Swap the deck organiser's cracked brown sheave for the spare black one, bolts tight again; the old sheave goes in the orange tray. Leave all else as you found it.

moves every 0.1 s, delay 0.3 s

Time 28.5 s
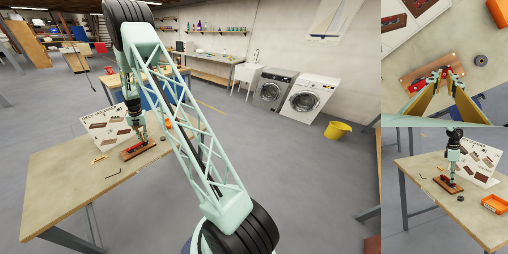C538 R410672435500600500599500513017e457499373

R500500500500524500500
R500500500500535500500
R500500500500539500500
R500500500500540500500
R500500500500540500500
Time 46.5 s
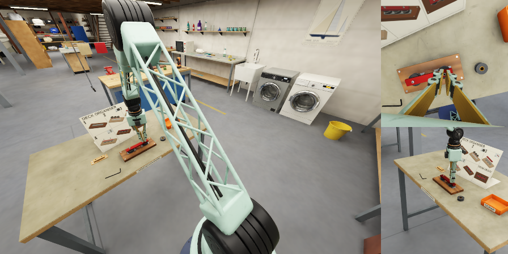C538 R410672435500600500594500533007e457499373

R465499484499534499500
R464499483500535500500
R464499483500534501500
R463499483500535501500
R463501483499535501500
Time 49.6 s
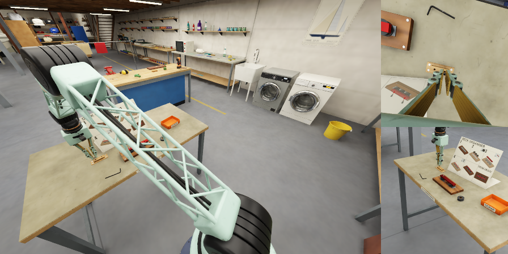C538 R330677397500600500433500426007e412523347

R500512499500500500512
R500507500
R500503500
hold
hold
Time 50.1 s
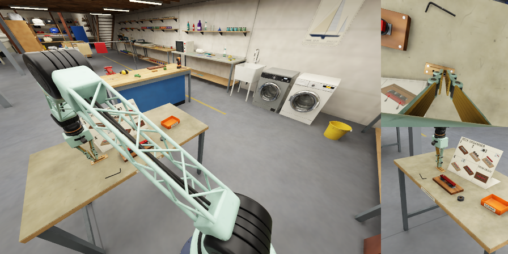C538 R330682397500600500433500426008e411526348

hold
R500489500
R501477501
R506471502500503500500
R512475504500508500500
R516482505499519499500
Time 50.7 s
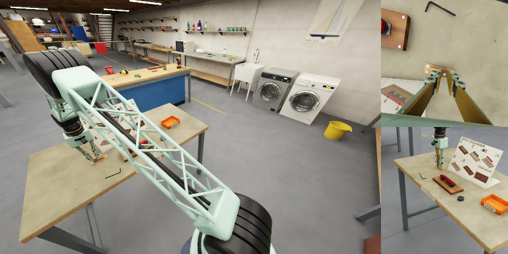C538 R330681397500600500433500426020e412525348

R519488505499530499500
R521495507500535499500
R526497508500536499500
R527499509499536500500
R527500509499536500500
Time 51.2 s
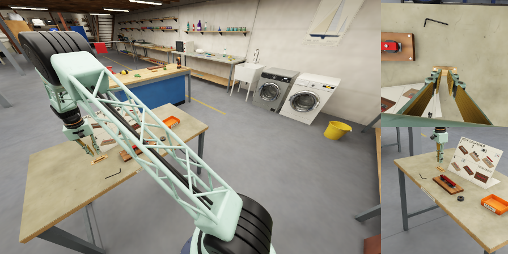C538 R337669399499600500415499448020e418515347

R528500509500536499500
R528501509500535499500
R528500508499535499500
R528499509499536499500
R527500509500536499500
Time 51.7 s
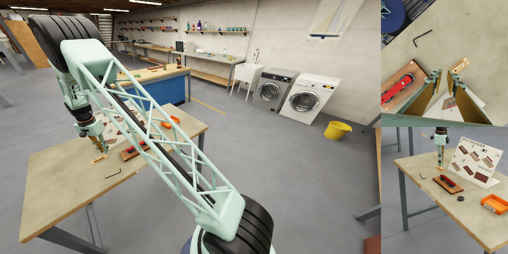C538 R351668404499600500401499515020e426508351

R527500509500536499500
R528499509500535499500
R528500509499535499500
R528500508499536499500
R527500509500536499500
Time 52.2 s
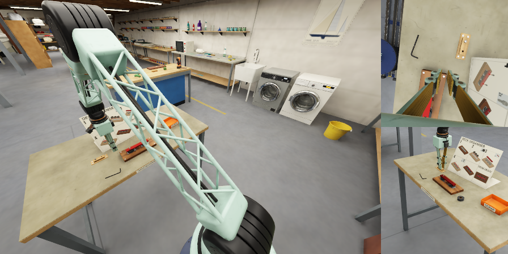C538 R367668409499600500434499575020e434502355

R526500508500534498500
R525499508500532498500
R519500506500524499500
R512500504500516499500
R507500502500509499500
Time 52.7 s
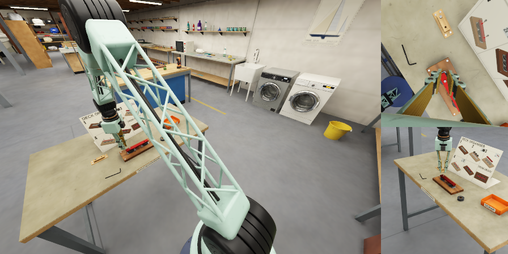C538 R382668414499600500496500600020e442498358

R503500501500504499500
hold
R500500500
R500501500500500500500
R500500500
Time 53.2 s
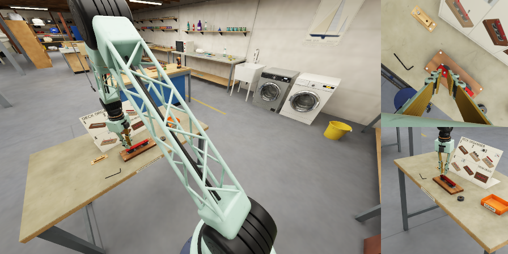C538 R388668416500600500525500597020e446497360

R500501500
R500505500
R500510500
R500512500
R500510500
R500506500
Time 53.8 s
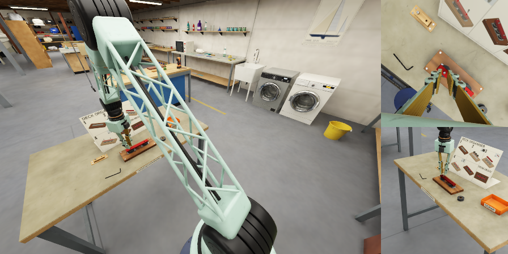C538 R388669416500600500525500597020e445497360

hold
hold
R500500500500500500480
hold
hold
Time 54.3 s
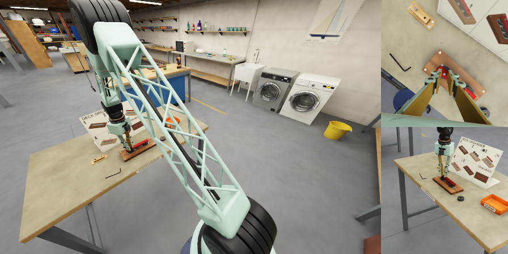C538 R388673416500600500525500597020e444500362

hold
hold
hold
hold
hold
R499500500500483500500
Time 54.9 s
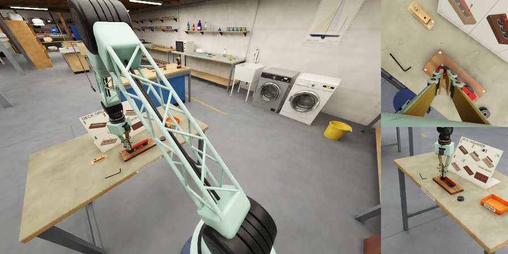C538 R388673416500600500525500597008e444500362

R499500500500466500500
R500500500500461500500
R500500500500461500500
R500500500500460500500
R500500500500460500500
R500500500500461500500
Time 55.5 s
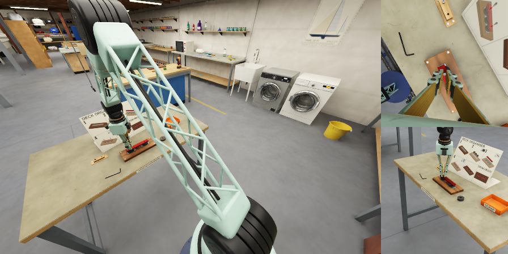C538 R388673416500600500477500597008e444500362

R500500500500461500500
R500500500500461500500
R500500500500460500500
R500500500500460500500
R500500500500461500500
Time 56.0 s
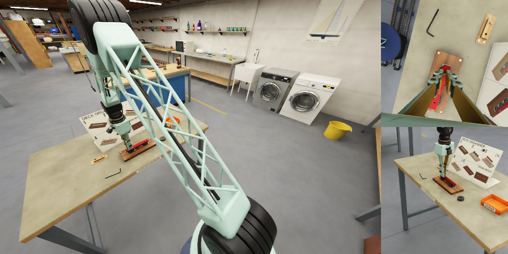C538 R388673416500600500416500554008e444500362

R500500500500461500500
R500500500500461500500
R500500500500461500500
R500500500500460500500
R500500500500461500500
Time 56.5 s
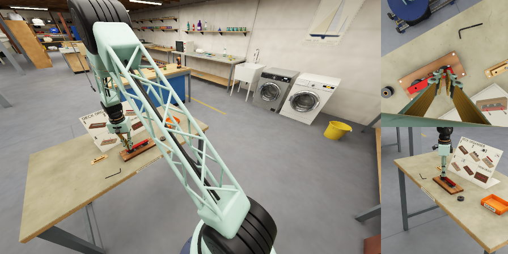C538 R388673416500600500402500481008e444500361

R500500500500461500500
R500500500500461500500
R500500500500460500500
R500500500500460500500
R500500500500461500500
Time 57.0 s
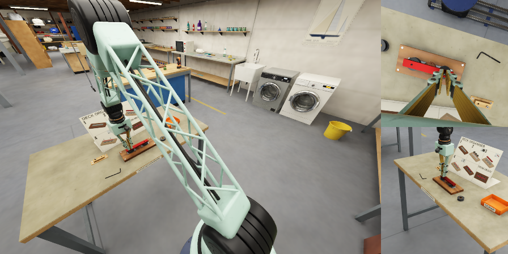C538 R388673416500600500442500418008e444500361

R500500500500461500500
R500500500500461500500
R500500500500461500500
R500500500500461500500
R500500500500460500500
